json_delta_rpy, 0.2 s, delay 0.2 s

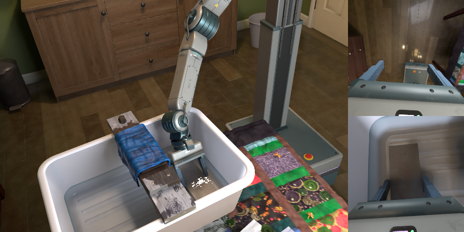R 446 -704 724, 50 6 -86, 11 -99 0, 76. L 724 239 1077, 0 0 -100, 0 -100 0, 110. Camera 1142 -966 1595, -75 23 -62, 36 93 -8

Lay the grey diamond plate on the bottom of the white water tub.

{"right": {"position": {"x": -0.1, "y": 0.0, "z": 0.7}, "grip": 0.81}}
